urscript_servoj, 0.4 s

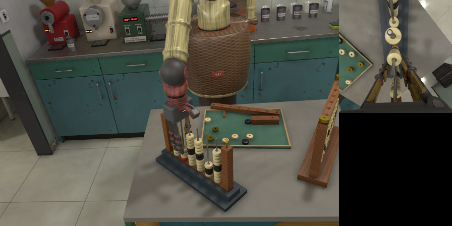R joints 13 51 19 66 0 44 122, 733 -161 116, -1 0 -100, 70 -71 -1, 35. Torso joints 417. Base. Camera 1549 -79 781, -83 -12 -54, -6 99 -12
servoj([0.2283, 0.8948, 0.3242, 1.1523, 0.0046, 0.7752, 2.1358])
rq_move(188)
set_torso([0.417])
set_base([0.000, 0.000, 0.0000])

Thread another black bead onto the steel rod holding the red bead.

servoj([0.2279, 0.8458, 0.3175, 1.1752, 0.0047, 0.8084, 2.1363])
set_base([0.000, 0.000, -0.0001])
